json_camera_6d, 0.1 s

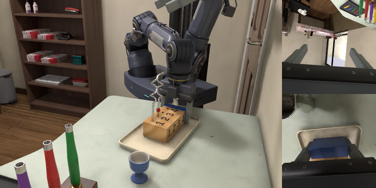R 119 71 838, -2 93 37, 84 22 -50, 80. L 58 -212 574, -90 44 5, 14 39 -91, 110. Camera 1216, 0 -92 -39
{"right": {"position": [0.119, 0.071, 0.838], "rotation": [0.542, -0.303, 0.784, 0.840, 0.220, -0.496], "gripper": 0.080}, "left": {"position": [0.058, -0.212, 0.574], "rotation": [0.417, 0.810, 0.413, 0.145, 0.389, -0.910], "gripper": 0.110}}

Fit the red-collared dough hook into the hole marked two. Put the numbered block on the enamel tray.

{"right": {"position": [0.119, 0.074, 0.837], "rotation": [0.541, -0.305, 0.784, 0.841, 0.220, -0.495], "gripper": 0.104}, "left": {"position": [0.058, -0.212, 0.574], "rotation": [0.417, 0.810, 0.413, 0.145, 0.389, -0.910], "gripper": 0.110}}
